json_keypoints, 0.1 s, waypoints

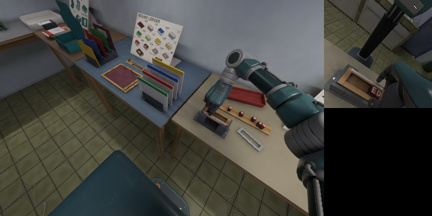R 517 64 113, 5 -1 -100, -100 2 -5, 26, tips 15 18 124, 15 76 125, 7 44 68, -10 40 61, -22 40 54. Base. Camera 112 45 573, 45 38 -81, 63 -77 0
{"arm": {"points": [510.7, 65.8, 232.8, 539.9, 63.8, 114.1, 493.7, 64.8, 111.8], "thumb": [15.0, 18.5, 124.5], "index": [15.1, 75.7, 125.3], "middle": [6.7, 43.7, 67.7], "ring": [-9.7, 40.5, 60.6], "little": [-21.7, 40.0, 54.4]}, "base": [0.0, 0.0, 0.000]}

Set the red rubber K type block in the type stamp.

{"arm": {"points": [511.6, 64.8, 252.1, 547.7, 53.5, 135.5, 498.6, 59.6, 130.4], "thumb": [15.1, 15.7, 124.4], "index": [14.9, 77.1, 125.3], "middle": [5.7, 43.7, 73.7], "ring": [-9.8, 40.4, 61.8], "little": [-21.0, 38.9, 58.1]}, "base": [0.3, -0.8, 0.000]}
